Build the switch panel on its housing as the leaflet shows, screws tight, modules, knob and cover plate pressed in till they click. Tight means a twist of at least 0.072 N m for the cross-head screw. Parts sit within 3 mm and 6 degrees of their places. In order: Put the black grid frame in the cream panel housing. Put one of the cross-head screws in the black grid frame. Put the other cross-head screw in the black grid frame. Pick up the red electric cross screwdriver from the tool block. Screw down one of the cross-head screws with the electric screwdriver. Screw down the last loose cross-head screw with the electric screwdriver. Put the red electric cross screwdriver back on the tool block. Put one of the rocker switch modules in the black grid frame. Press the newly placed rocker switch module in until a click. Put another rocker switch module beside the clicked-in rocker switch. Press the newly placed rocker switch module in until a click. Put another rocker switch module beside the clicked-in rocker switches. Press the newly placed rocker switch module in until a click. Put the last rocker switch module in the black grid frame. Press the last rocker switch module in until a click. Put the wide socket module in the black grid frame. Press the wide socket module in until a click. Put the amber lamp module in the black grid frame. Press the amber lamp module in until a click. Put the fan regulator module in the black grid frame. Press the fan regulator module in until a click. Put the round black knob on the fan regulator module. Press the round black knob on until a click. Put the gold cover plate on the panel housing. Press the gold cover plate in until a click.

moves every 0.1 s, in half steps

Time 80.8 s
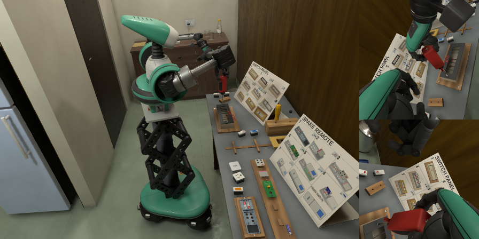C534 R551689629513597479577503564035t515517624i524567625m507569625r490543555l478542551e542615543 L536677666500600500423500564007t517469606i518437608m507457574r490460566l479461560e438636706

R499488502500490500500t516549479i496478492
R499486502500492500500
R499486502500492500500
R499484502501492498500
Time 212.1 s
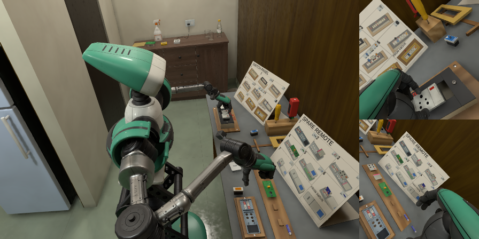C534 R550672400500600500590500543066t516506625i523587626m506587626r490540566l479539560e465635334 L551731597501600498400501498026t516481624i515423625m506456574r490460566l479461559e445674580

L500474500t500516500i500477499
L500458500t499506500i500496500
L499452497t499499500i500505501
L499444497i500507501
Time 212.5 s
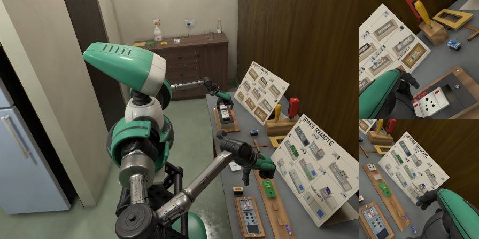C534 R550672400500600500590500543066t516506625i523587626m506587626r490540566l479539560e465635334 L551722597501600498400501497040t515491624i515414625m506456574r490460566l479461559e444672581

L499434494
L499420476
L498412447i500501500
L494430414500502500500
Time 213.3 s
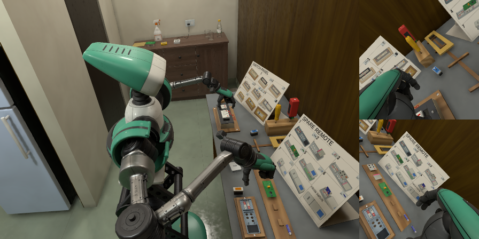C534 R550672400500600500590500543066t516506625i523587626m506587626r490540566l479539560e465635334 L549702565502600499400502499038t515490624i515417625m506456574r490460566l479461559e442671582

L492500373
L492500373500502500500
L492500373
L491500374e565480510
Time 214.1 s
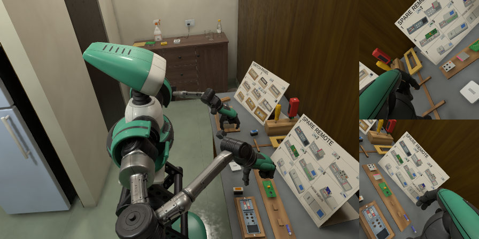C534 R550672400500600500590500543066t516506625i523587626m506587626r490540566l479539560e465635334 L546702512502600499400502501038t515490624i515417625m506456574r490460566l479461559e465676578

L494500369
L491500370500502500500
L493500371
L493500371500502500500
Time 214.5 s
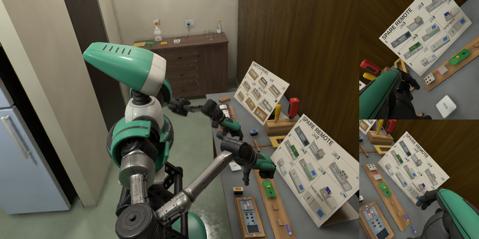C534 R550672400500600500590500543066t516506625i523587626m506587626r490540566l479539560e465635334 L545702485501600499400501502038t515490624i515417625m506456574r490460566l479461559e482691558

L493500371
L492502373499502497500
L493510375e546508399
L492536387500502500500
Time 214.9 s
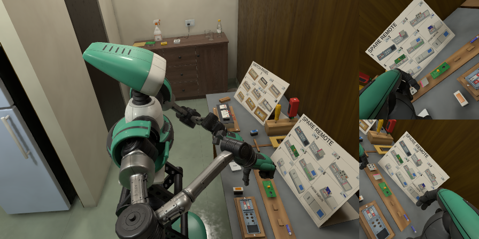C534 R550672400500600500590500543066t516506625i523587626m506587626r490540566l479539560e465635334 L543703459502600500400502503038t515490624i515417625m506456574r490460566l479461559e494695536

L495566405500502500500
L496594439e472528466
L497608470498502499500
L497600493
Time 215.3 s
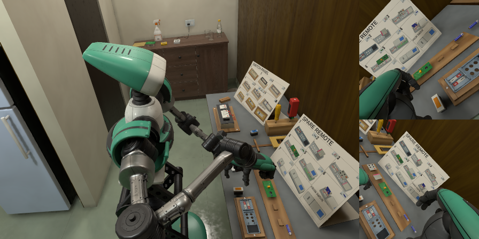C534 R550672400500600500590500543066t516506625i523587626m506587626r490540566l479539560e465635334 L543722447502600501400502504038t515490624i515417625m506456574r490460566l479461559e492699527

L499580502
L500550504
hold
hold
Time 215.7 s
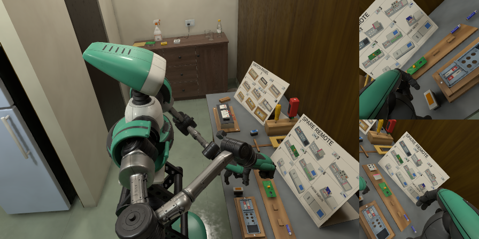C534 R550672400500600500590500543066t516506625i523587626m506587626r490540566l479539560e465635334 L543731448502600500400502504038t515490624i515417625m506456574r490460566l479461559e488701529

hold
L506516494
L514534490500498500500
L512546489
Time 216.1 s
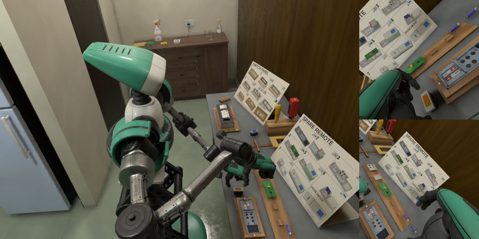C534 R550672400500600500590500543066t516506625i523587626m506587626r490540566l479539560e465635334 L544735446502600500400502504038t515490624i515417625m506456574r490460566l479461559e488701528

L509544494500498500500
L502528497
L500510500
hold
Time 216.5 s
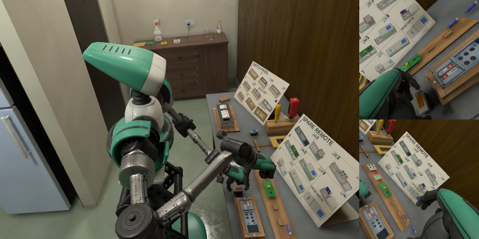C534 R550672400500600500590500543066t516506625i523587626m506587626r490540566l479539560e465635334 L545740446502600500400502503038t515490624i515417625m506456574r490460566l479461559e487702526

Lt500498500i500503500
Lt500496500i500505500
Lt500496500i500505500
Lt500496500i500505500
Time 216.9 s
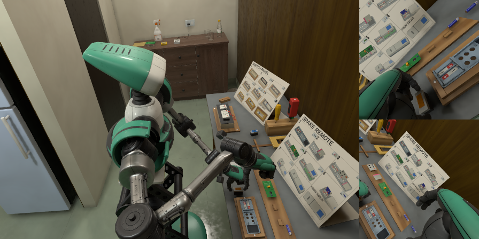C534 R550672400500600500590500543066t516506625i523587626m506587626r490540566l479539560e465635334 L545740446502600500400502503032t515486624i515422625m506456574r490460566l479461559e487702527

Lt500496500i500505500
Lt500496500i500505500
Lt500496500i500505500
Lt500499500i500501500
Lt501489498i501511498m500500499r500500499l500499499
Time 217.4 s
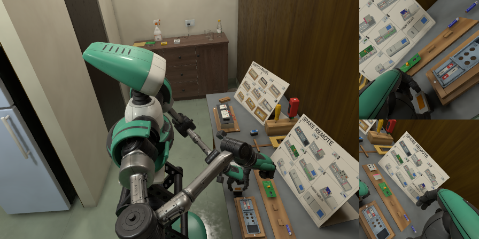C534 R550672400500600500590500543066t516506625i523587626m506587626r490540566l479539560e465635334 L545740446502600500400502503027t515483624i515426626m506457574r490460566l479461559e487702527

Lt502478496i503521495m500500497r500500497l501500497
Lt502472493i503528492l501499497
Lm500500497r500500497
Lt503471492i504529491m500500497r500500497l501500498
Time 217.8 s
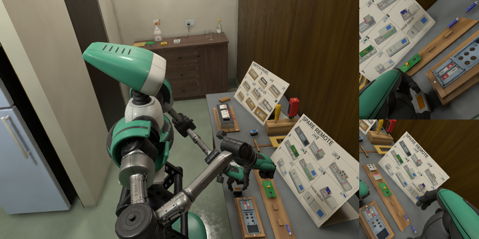C534 R550672400500600500590500543066t516506625i523587626m506587626r490540566l479539560e465635334 L545740446502600500400502503024t515481624i514428625m506456571r490460563l479460556e487702527

Lt502470492m500500497r500500497l500500498
Lt502471492m500500497r500500497l500500498
hold
L500494500m500500497r500499497l500499498
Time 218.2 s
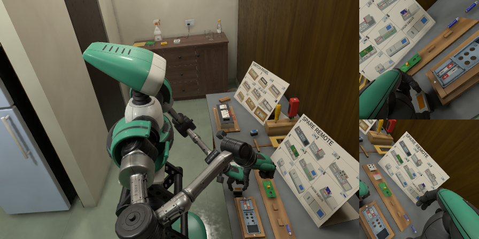C534 R550672400500600500590500543066t516506625i523587626m506587626r490540566l479539560e465635334 L545740446502600500400502503024t514481624i517428625m506456567r490460560l479460554e487702527

L500488500
L500480500t503471492m500500497l500499498
L500470500t504471492m500499498r500499499e512494500
L500452500e517490499
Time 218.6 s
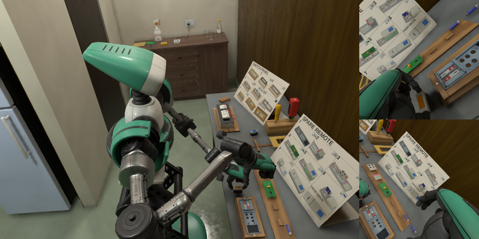C534 R550672400500600500590500543066t516506625i523587626m506587626r490540566l479539560e465635334 L545736446502600500400502503024t514481624i517428625m506456564r490459557l478459552e488702527

L500432500e519488495
L500410500m500499499r499499499l500499499e523486489
L500392504e530482486
L501388524e532480498
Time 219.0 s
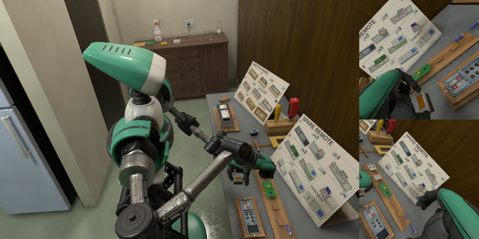C534 R550672400500600500590500543066t516506625i523587626m506587626r490540566l479539560e465635334 L545719446502600500400502503025t515481624i517428625m506455563r490458556l478458551e492699525

L504396550
L506426581499498502500
L506454607
L504482623502498501500
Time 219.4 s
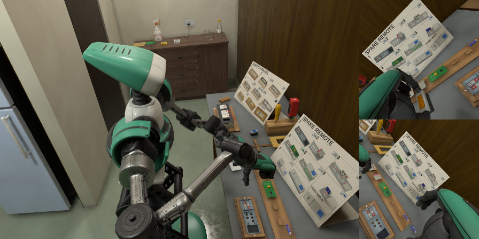C534 R550672400500600500590500543066t516506625i523587626m506587626r490540566l479539560e465635334 L546703461502600499400502502025t515481624i517428625m506455562r490458556l478458551e494696534

L505494625
L506500624502498501500
L506498624e443472603
L506498624
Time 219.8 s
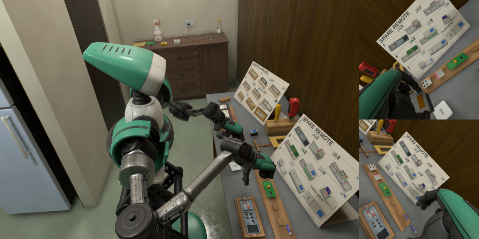C534 R550672400500600500590500543066t516506625i523587626m506587626r490540566l479539560e465635334 L547702487502600499400502501025t515481624i517428625m506455562r490458556l478458551e483693554

L507500625502498501500
L506500624
L506500624500498500500
L506498624500498500500
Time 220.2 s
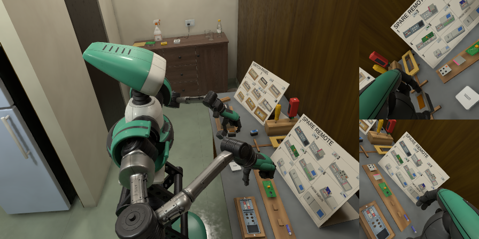C534 R550672400500600500590500543066t516506625i523587626m506587626r490540566l479539560e465635334 L548703512502600500400502500025t515481624i517428625m506455562r490458556l478458551e468682573

L506498624
L507500622500498500500e426432548
L507500622t504471492r500499500e432456526
L508498623e439486507
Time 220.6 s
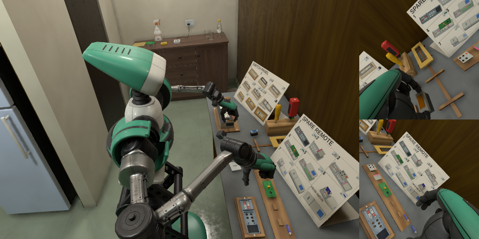C534 R550672400500600500590500543066t516506625i523587626m506587626r490540566l479539560e465635334 L549703538502600499400502499025t515481624i517428625m506455562r490458556l478458551e453669583

L508498623e450504497
L507498625
L506502624502496501500
L508516620
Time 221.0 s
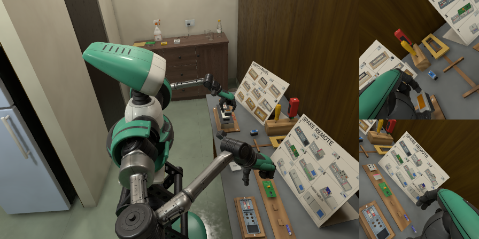C534 R550672400500600500590500543066t516506625i523587626m506587626r490540566l479539560e465635334 L551703563502600499400502498025t516481624i517428625m506455562r490457556l478458551e444671582

L507534610
L506564586
L502584558
L499584528
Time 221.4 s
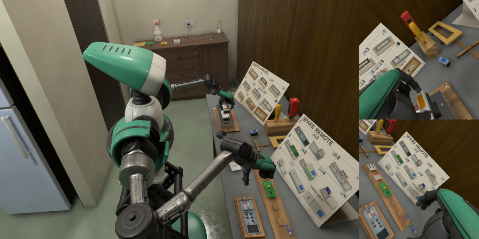C534 R550672400500600500590500543066t516506625i523587626m506587626r490540566l479539560e465635334 L552715582501600500400501497025t516481624i517428625m506455562r490457556l478458551e443673580

L499566509
L500538500
hold
hold
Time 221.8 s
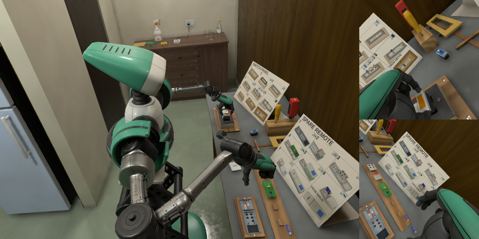C534 R550672400500600500590500543066t516506625i523587626m506587626r490540566l479539560e465635334 L552724583502600500400502497025t516481624i517428625m506455562r490457556l478458551e443675579

hold
L500502500503498499500
L503504499506498499500
L501510498
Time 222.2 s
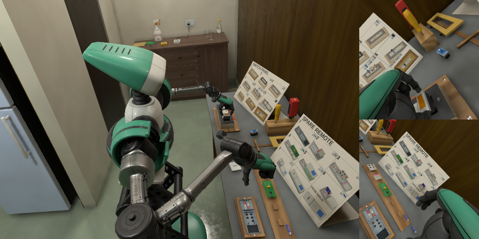C534 R550672400500600500590500543066t516506625i523587626m506587626r490540566l479539560e465635334 L552724583502600502400502496025t516481624i517428625m506455562r490457556l478458551e443676579

L500516500503500499500
L500520500e502498501
L500518500
L500518500
